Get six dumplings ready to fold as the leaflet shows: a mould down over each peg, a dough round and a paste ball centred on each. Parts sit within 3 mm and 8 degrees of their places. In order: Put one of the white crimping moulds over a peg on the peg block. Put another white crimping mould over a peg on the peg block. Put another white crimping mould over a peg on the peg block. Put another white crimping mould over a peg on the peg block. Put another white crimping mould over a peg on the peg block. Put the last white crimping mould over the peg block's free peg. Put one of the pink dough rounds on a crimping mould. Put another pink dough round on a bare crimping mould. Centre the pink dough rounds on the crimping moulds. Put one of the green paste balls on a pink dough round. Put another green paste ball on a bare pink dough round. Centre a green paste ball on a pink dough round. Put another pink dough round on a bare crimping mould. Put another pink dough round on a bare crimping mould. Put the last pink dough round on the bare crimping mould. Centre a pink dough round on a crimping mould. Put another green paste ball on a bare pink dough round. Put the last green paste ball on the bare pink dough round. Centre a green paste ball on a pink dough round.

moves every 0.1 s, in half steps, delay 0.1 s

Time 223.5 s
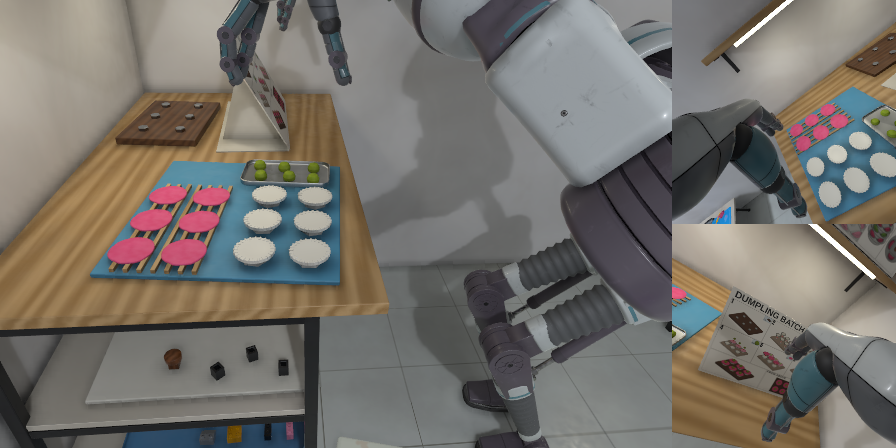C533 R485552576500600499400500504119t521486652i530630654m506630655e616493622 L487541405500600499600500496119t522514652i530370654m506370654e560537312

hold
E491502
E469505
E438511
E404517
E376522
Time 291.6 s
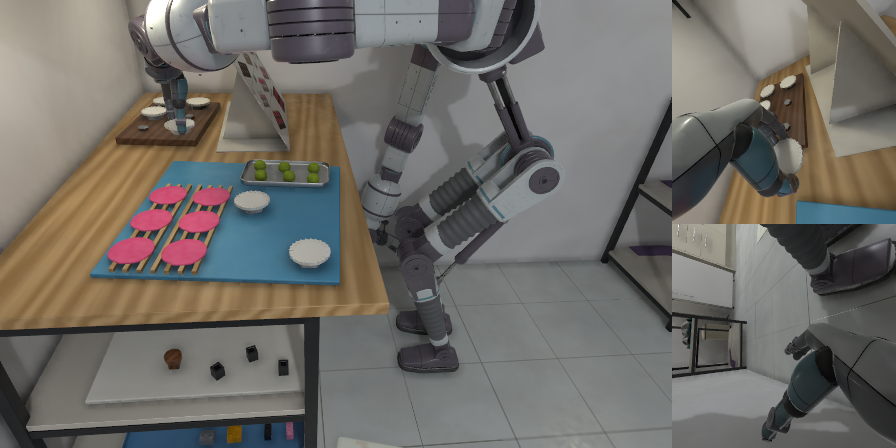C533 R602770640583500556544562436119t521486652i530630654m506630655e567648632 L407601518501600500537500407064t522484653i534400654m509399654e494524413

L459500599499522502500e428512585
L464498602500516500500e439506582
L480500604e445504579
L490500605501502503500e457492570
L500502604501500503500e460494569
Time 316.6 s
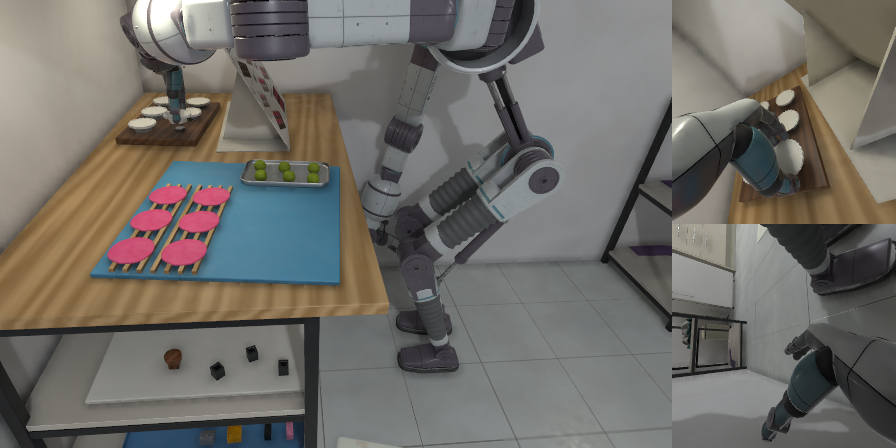C533 R602770640583500556544562436119t521486652i530630654m506630655e567648633 L399603540501600499524499403064t522485653i533401655m509400655e478528431

L497516505
L499508497
hold
L499500502
hold
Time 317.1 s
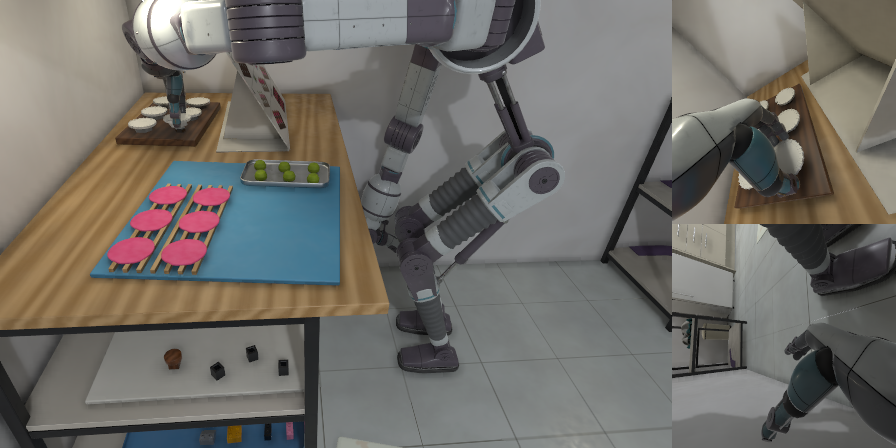C533 R602770640582499557545562436119t521486652i530630654m506630655e567648632 L399606541500600500524500403064t522485653i533401655m509400655e476530434

L500500500
hold
L501502498
L500506500
L500510500
L500512500
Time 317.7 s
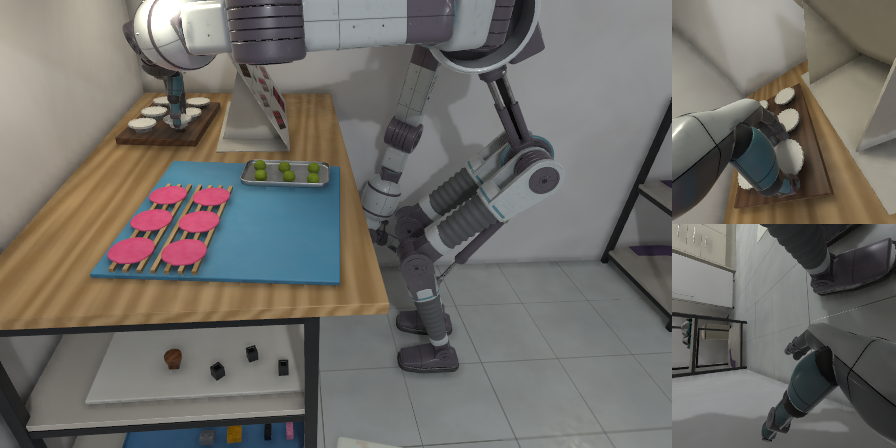C533 R602770640582499557545562436119t521486652i530630654m506630655e567648632 L399607541500600500524500403064t522485653i533401655m509400655e476530434

L500512500
L500512500
L500512500
L501514498t499485499
L498510499
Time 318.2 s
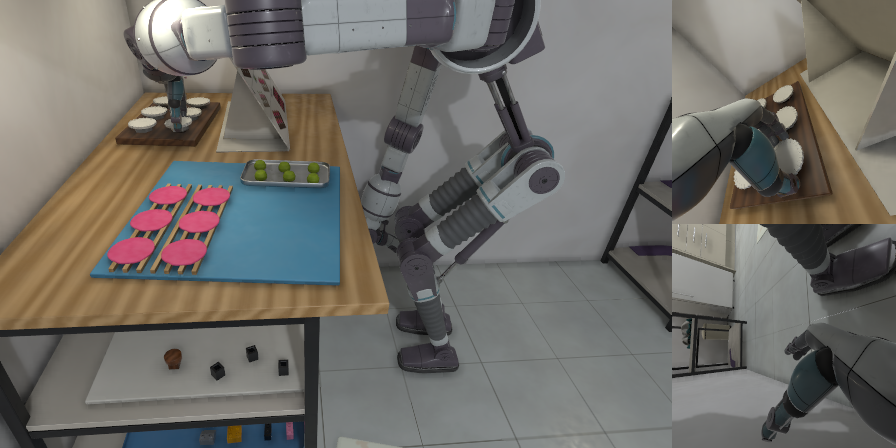C533 R602770640582500557544562436119t521486652i530630654m506630655e567648632 L399610542500600500524500403064t522485653i534401655m509400655e476532434

L498504499
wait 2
Lt499490499i500505499m500505499
L498500499t500498500i500501500m500501500
L498498499t500501500i500499500m500499500
L498496499
L498488499t500501500i500499500m500499500
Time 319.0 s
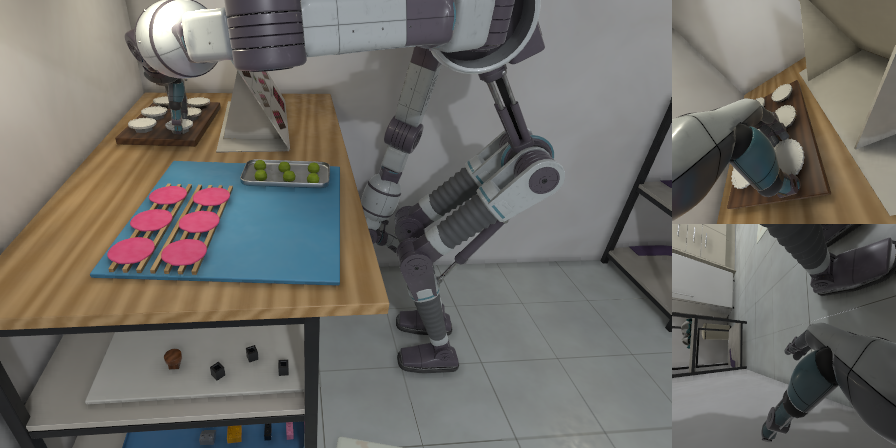C533 R602770640582499557545562436119t521486652i530630654m506630655e567648632 L399611542500600500524500403066t523486654i534399655m509399655e476532434

L498478499m500499500e500484500
L490462497t500504500i499496500m500496500e499478502
L478452494t499506500i499493500m500493500e496480507
L451456488i500494500e485490522
L427468483e477504535
